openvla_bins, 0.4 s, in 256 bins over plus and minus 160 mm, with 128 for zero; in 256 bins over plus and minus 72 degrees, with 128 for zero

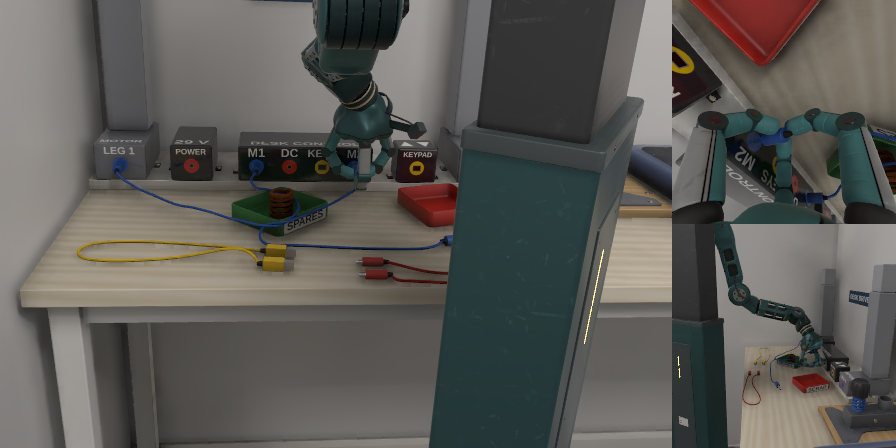R 37 -70 1166, -5 82 57, -82 28 -49, 11, tips 0 -14 134, 11 6 134, -12 7 134. Base. Camera 1189, 4 -92 -38

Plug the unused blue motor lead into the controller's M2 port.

128 124 135 128 128 128 0 128 128 128 128 128 128 128 128 128 128 128 128
